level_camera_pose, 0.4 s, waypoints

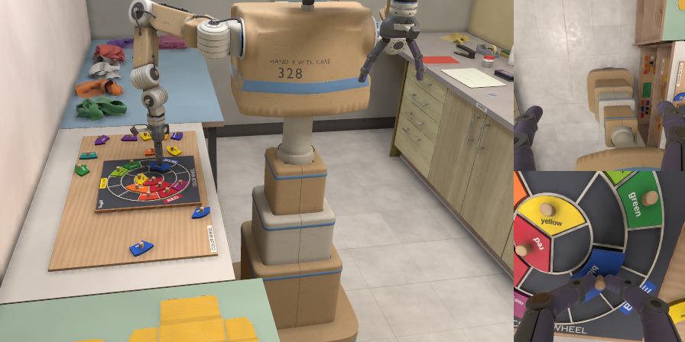R -316 838 1546, -1 100 2, -29 -2 96, 6, tips 0 -11 145, 0 12 146. L 338 389 1180, 0 100 0, -98 0 -19, 126, tips 0 75 146, 0 -74 147. Base. Camera 897, 1 49 87, 100 -3 0
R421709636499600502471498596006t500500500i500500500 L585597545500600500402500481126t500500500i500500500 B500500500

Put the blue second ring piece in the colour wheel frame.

R421712636498600503471496596000t500515493i500479490 L584597545
